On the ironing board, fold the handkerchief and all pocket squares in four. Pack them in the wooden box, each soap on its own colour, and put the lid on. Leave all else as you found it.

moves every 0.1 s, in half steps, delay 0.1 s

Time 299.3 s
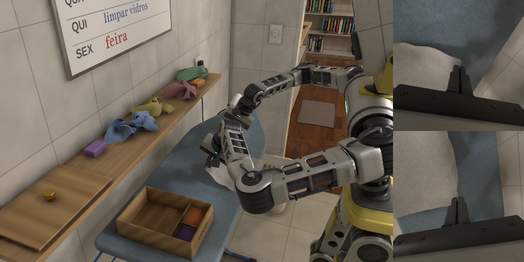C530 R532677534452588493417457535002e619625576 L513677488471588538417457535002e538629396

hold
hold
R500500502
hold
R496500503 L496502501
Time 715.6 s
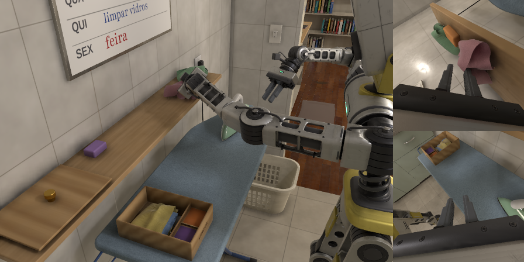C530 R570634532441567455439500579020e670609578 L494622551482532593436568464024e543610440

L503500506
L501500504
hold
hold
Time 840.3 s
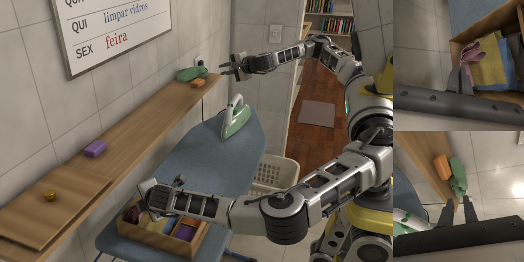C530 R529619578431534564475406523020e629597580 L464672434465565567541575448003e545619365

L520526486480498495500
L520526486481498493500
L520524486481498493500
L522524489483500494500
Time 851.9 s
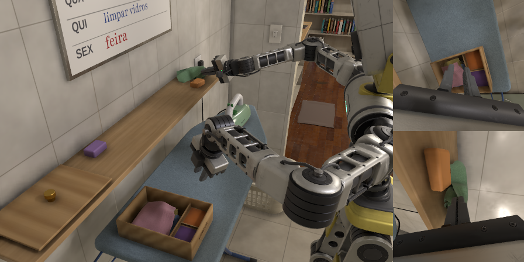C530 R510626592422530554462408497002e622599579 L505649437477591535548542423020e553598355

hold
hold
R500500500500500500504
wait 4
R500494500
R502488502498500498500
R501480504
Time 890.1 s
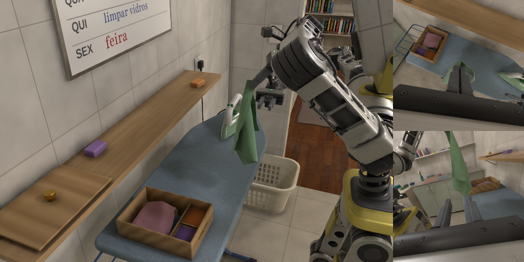C530 R568642532461504408408500539030e655610582 L545597476435576505515506599002e555556406

R500500500 L502500498500470500500e537468527
L500500498500470500500e537474527
L498500498500470500500
L498500498500470500500e527484528
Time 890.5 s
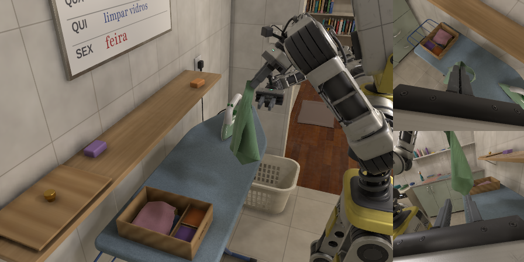C530 R568642532461504408408500539030e655610582 L545597476436576492495507600002e562549412

L498500498500470500500e533480528
L500498498500470500500
L500500498502470500500
L498500498500470500500
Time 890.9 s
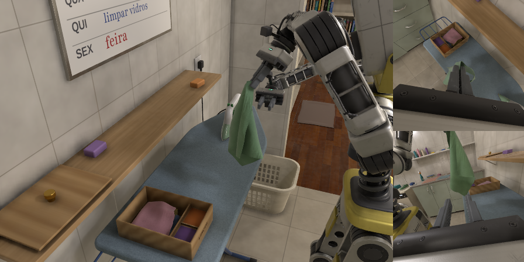C530 R568642532461504408408500539030e655610582 L544597475440576475470507595002e568547418

L498500498500470500500e520496531
L500500500500470500500e530492530
L500500500500474502500
L500500500500480500500
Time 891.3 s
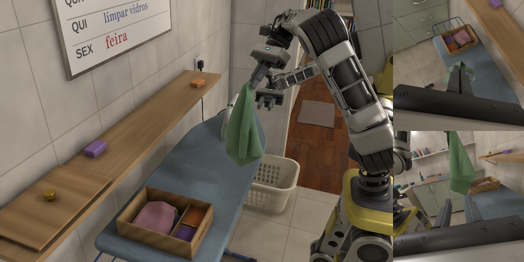C530 R568642532461504408408500539030e655610582 L544597475448576462449507585002e572546424

L498500498500486500500
hold
L500500500500498500500
hold
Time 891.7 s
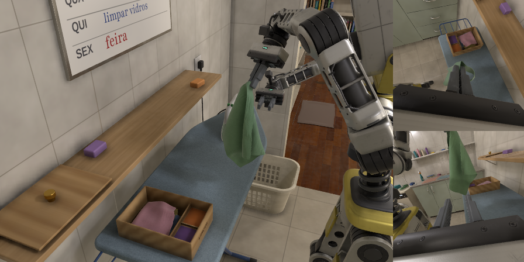C530 R568642532461504408408500539030e655610582 L544597475452576457440507579002e573547427

L500500500
hold
hold
hold
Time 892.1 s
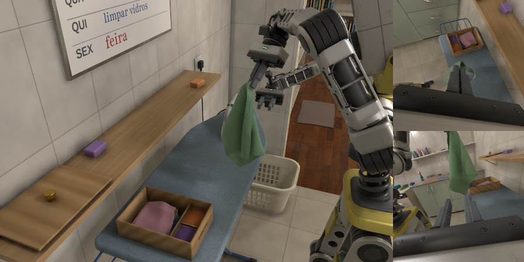C530 R568642532461504408408500539030e655610582 L544597475452576457439507579002e572547427

hold
hold
hold
hold
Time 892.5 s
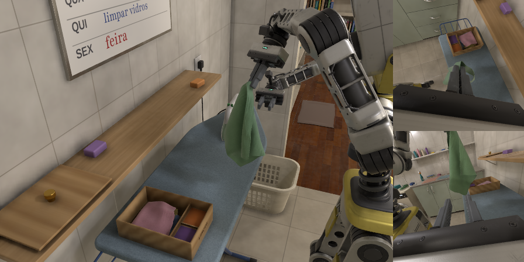C530 R568642532461504408408500539030e655610582 L544597475452576457440507579002e572547427

hold
hold
hold
hold
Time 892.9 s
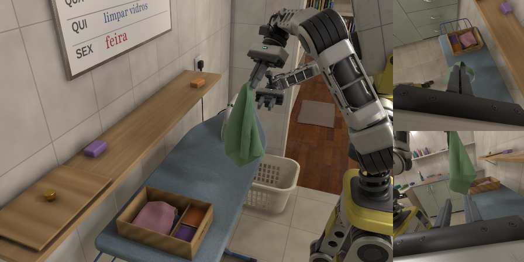C530 R568642532461504408408500539030e655610582 L544597475452576457440507579002e572547427

hold
hold
hold
hold
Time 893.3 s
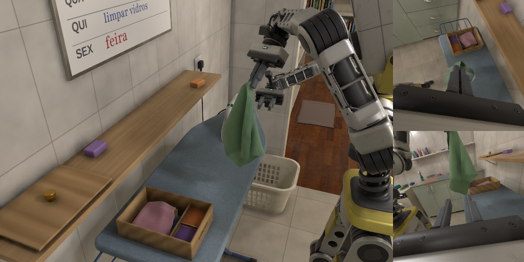C530 R568642532461504408408500539030e655610582 L544597475452576457440507579002e572547427

hold
hold
R500500498
R497500494500502500500 L500500500500498500500
R492498487500506500500 L500500500500496500500
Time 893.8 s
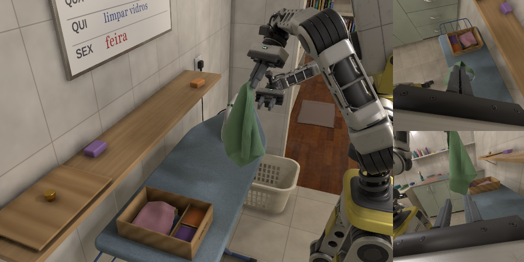C530 R568642531461504408408500539030e655610582 L544597475452576457439507579002e572547427

R487496478498508500500 L500500500500494500500
R484496470498510500500 L500500500500492500500
R482496465500514500500 L500500500500492500500
R481496463500516502500 L500500500500492500500
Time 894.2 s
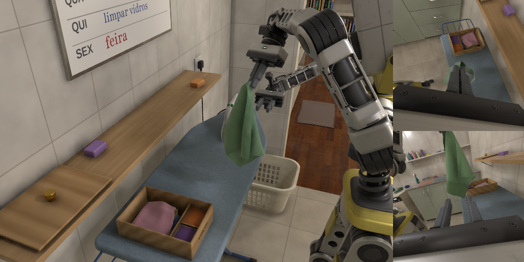C530 R565641526455503411411501545030e655611582 L544597475454576454436507576002e572547428

R481496463500514502500 L500500500500490500500
R481496463500514500500 L500500500500490500500
R479496463498514500500 L500502500500490500500
R479494463498514502500 L500500500500490500500
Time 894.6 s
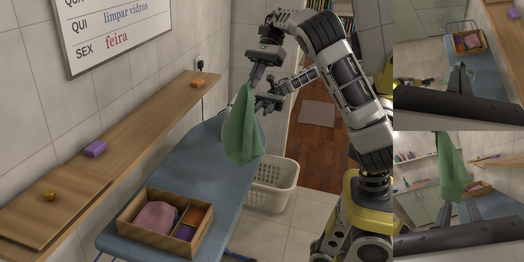C530 R560640518445503416416500555030e655611582 L544597475458576451430507571002e572548430

R481496463500516502500 L500500500500490500500
R481496463500516500500 L500500500500490500500
R481496463500514500500 L500500500500492500500
R481496463498514502500 L500500500500492500500
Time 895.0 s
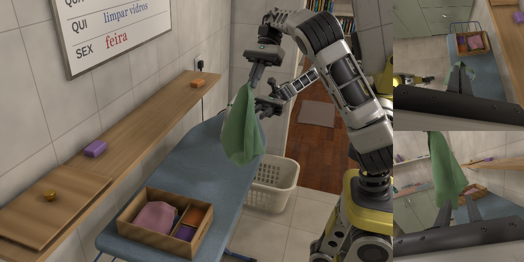C530 R556639511437502422422500563030e652613582 L544597475461576449426507567002e572549432

R481496463498514502500 L500500500500490500500
R480496465500514500500 L500500500500490500500
R484496472500512500500 L500500500500492500500e505500507
R491498477500508500500 L500500500500494500500
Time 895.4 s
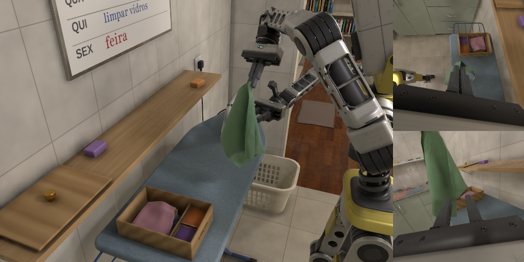C530 R551638502429501430430500571030e647618582 L544597475465577446421507561002e572550433

R493498477500506500500 L500500500500496500500
R491498479500506500500 L500500500500496500500
R486498480500510502500 L500500500500494500500
R485496478500512502500 L500500500500492500500
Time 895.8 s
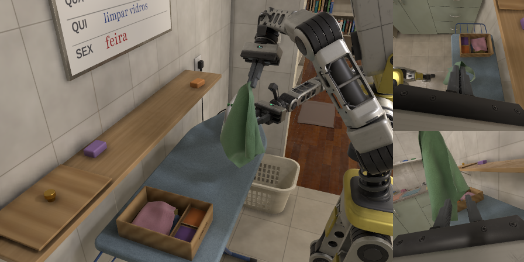C530 R549638497425501433433500575030e647631579 L544597475467577445419507558002e573550434

R486496482498512500500e502588452 L500500500500492500500
R489496489498510500500e497554465
R495498493e498526482 L500500500500498500500
hold
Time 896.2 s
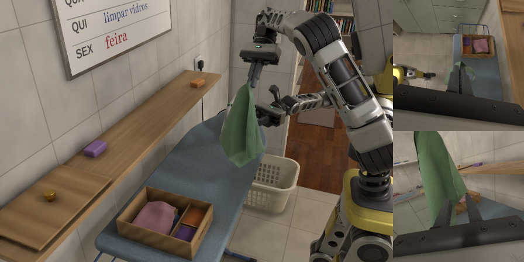C530 R547637493420500439439501580030e647650569 L544597475470577443416507554002e572551435

hold
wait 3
R496500497
R491500493
R487500488
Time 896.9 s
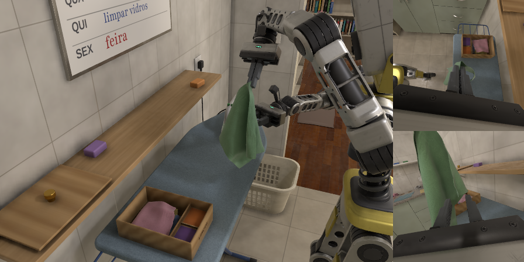C530 R546637493420500439439501580030e647651568 L544597475470577443416507554002e572551435

R484502486e476508495
R480502485
R480500483
R480500483
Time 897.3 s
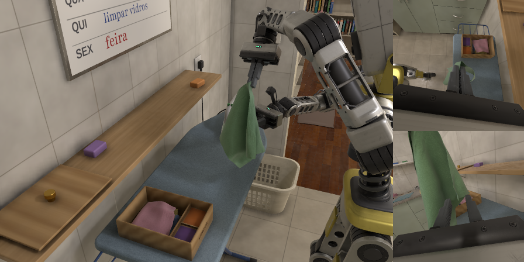C530 R543638490420500439439501580030e642653567 L544597475470577443416507554002e572551435

R480502483e471508490
R480502483e473504492
R482500485e475504491
R487500488e481502493
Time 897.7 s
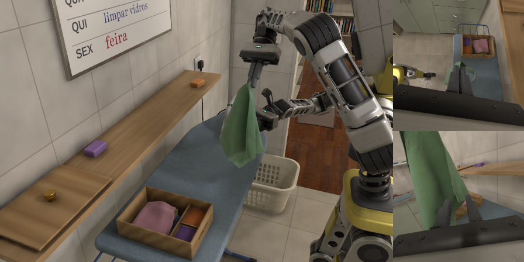C530 R538638486420500439439501580030e636656564 L544597475470577443416507554002e572551435

R491500491e486500498
hold
R498500500
hold
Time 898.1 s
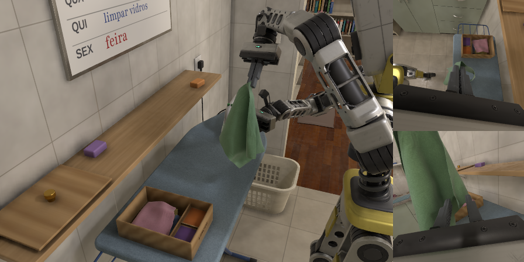C530 R536638484420500439439501580030e633656563 L544597475470577443416507554002e572551435

hold
R500500500500500500495
hold
R500500500500500500495
hold
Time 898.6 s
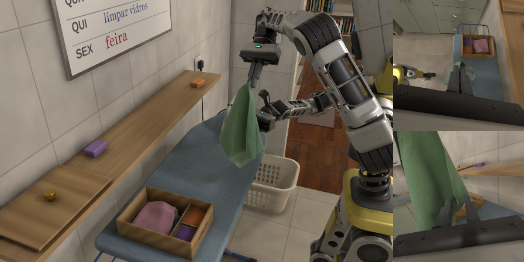C530 R536638484420500439439501580025e633656563 L544597475470577443416507554002e572551435

R500500500500500500495
hold
R500500500500500500495
hold
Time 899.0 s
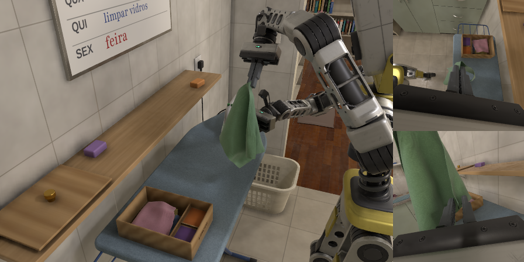C530 R536638484420500439439501580015e633656563 L544597475470577443416507554002e572551435

R500500500500500500497
hold
R500500500500500500497
hold
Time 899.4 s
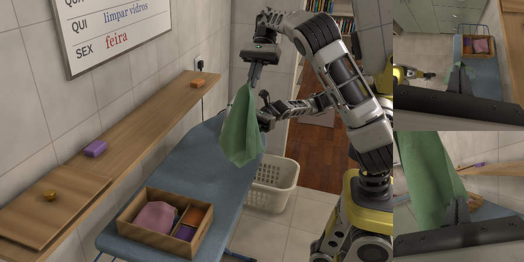C530 R536638484420500439439501580004e633656563 L544597475470577443416507554002e572551435

hold
hold
hold
R500500500500500500504
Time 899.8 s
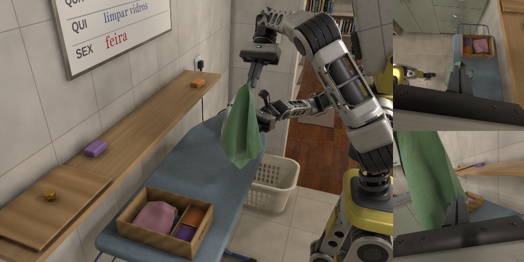C530 R536638484420500439439501580002e633656563 L544597475470577443416507554002e572551435

hold
hold
hold
hold
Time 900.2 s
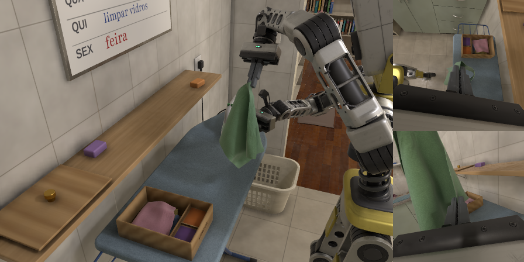C530 R536638484420500439439501580002e633656563 L544597475470577443416507554002e572551435

hold
hold
hold
R502500502 L500500500500506500500
R503500504502498500500 L500500500500512500500
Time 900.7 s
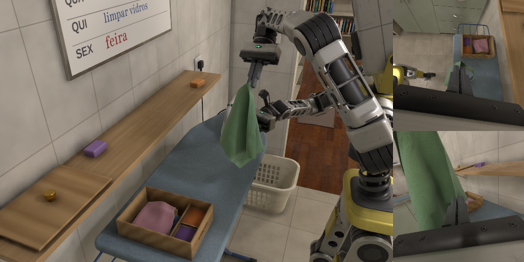C530 R536638484420500439439501580002e633656563 L544597475470577443416507554002e572551435

R507500507e501476520 L502500498500518500500
R507500511502498498500e503470525 L500500498500522500500
R509500511502496498500 L500502498500526498500
R511500511502496498500 L500502498502530498500
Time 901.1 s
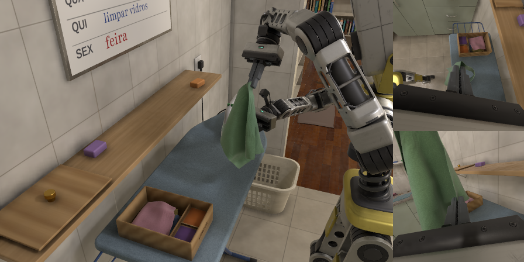C530 R537638486421501439439500579002e633652567 L544597475464576447422507563002e573549432

R511500511503496496500 L502502498502530498500
R511500511503496496500 L502502498500530498500e504488472
R511500511502494498500 L502504500500532498500
R510498513502494498500 L500502500502530500500
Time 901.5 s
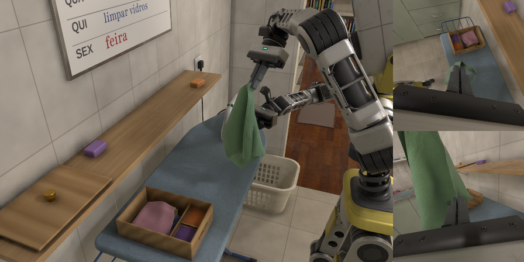C530 R539638488423504436436500577002e635645572 L544598474453578458440507580002e572546426

R510500513503496496500e505456523 L502504498502530498500
R511500511503496496500e505456521 L502504498500530498500
R511500511504496499500e506456519 L502504498500530498500
R513500512504494497500e504454517 L502504498500530498500
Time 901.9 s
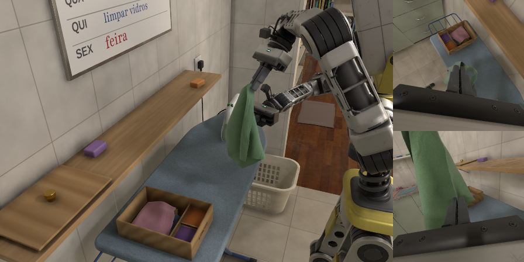C530 R542638491426506433433500575002e636636576 L545598474445578470461507592002e571545419

R513500510505492495500e502446518 L502504498500530498500
R513500512507494495500e500440516 L502504498500530498500
R513500512507494495500 L502506498498530498500
R515500512507492493500 L502508498499530496500
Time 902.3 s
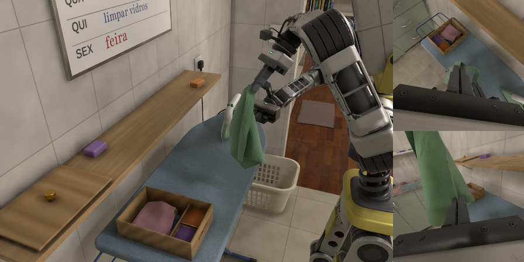C530 R545638494429511431430499572002e637625580 L545599474441579484483507598002e569545412

R515498512507492493500 L503508496499530496500
R515498512509492493500 L504508497501530496500
R515498510509492493500 L504508497501530496500
R515498512509492493500 L504508497498530498500
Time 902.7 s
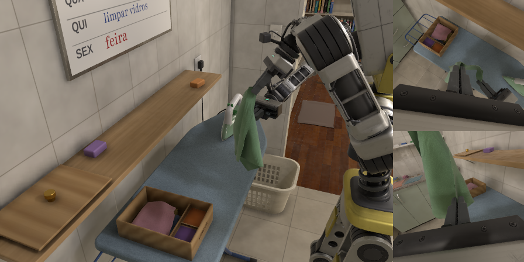C530 R547638496433517428427499568002e637609582 L546601473441580495503508600002e565547405

R515500512509492493500 L504510497498530498500
R516498514509492493500 L504510497499530496500e488512466
R517498512509492493500 L504510497499530496500
R515498512509492491500e505454491 L504510497498530498500
